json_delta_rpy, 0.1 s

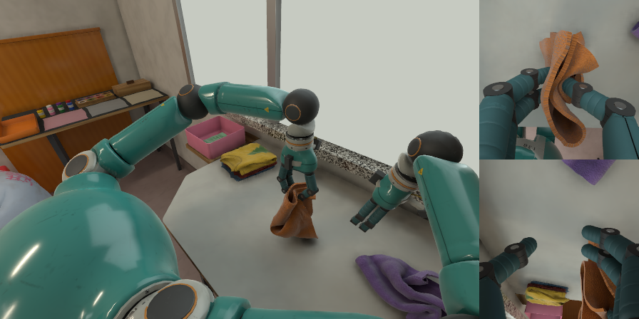R 581 -263 134, 7 33 -94, -99 -9 -10, 49, tips 0 -33 145, 12 32 146, -12 33 146. L 484 -128 170, 0 -3 -100, 1 -100 3, 4, tips 0 10 144, 12 -11 146, -12 -11 145. Base. Camera 105 -405 598, 50 66 -56, 77 -64 -8

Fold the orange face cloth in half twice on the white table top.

{"left": {"position": {"x": -0.3, "y": 4.8, "z": -7.2}, "rotation": {"roll": -1.1, "pitch": -0.2, "yaw": 0.5}, "grip": 0.00}}
